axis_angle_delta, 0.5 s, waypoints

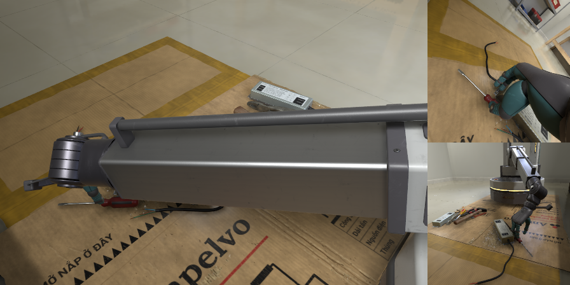R 839 264 65, -2 -2 -100, 82 -57 0, 36, tips 15 22 122, 24 73 123, 6 73 123, -9 31 78, -19 32 71. Camera 325 434 655, 51 -53 -68, -72 -69 0

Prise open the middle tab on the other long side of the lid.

position: -0.5 0.1 -4.0; rotation: 0.80 -0.56 -0.22 5.9; gripper: 3.6; thumb: 0.0 0.1 0.0; index: 0.0 0.0 0.0; middle: 0.0 0.0 0.0; ring: 0.0 0.0 -0.1; little: 0.0 0.0 0.0
